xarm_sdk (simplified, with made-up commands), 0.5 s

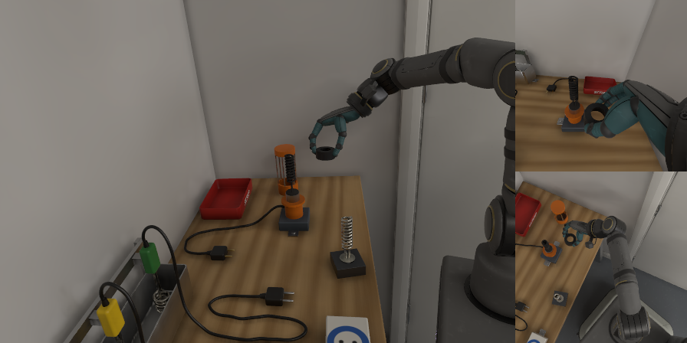R 444 -108 167, 10 57 -82, 99 -15 1, 37, tips 13 12 104, 18 61 105, 3 63 105. Base. Camera 200 674 512, 43 -79 -43, -90 -43 -12
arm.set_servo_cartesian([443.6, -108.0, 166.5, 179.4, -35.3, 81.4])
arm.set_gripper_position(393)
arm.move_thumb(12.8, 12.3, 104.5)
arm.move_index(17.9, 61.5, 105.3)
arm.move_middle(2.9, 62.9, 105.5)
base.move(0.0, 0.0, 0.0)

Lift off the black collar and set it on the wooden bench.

arm.set_servo_cartesian([434.3, -119.0, 38.2, 179.8, -34.9, 75.7])
arm.set_gripper_position(238)
arm.move_thumb(13.8, 26.1, 102.5)
arm.move_index(17.5, 53.1, 103.6)
arm.move_middle(3.2, 57.2, 104.2)
base.move(0.0, 0.1, 0.0)
